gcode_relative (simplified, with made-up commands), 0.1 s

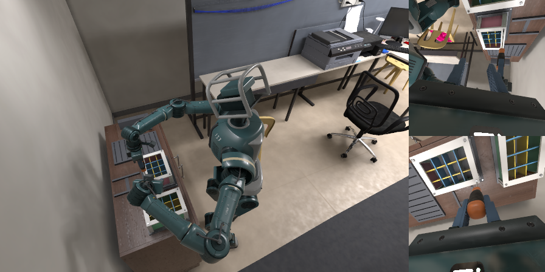R 508 108 1080, -1 0 -100, -38 93 0, 29. L 389 258 1160, 1 -71 -71, 100 1 0, 46. Base. Camera 141 758 1975, 4 -69 -72, -100 -6 -1

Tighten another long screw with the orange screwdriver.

T1 G91 G1 X0.1 Y-0.1 Z-0.4 A0.2 B0.0 C-7.3 S0.2
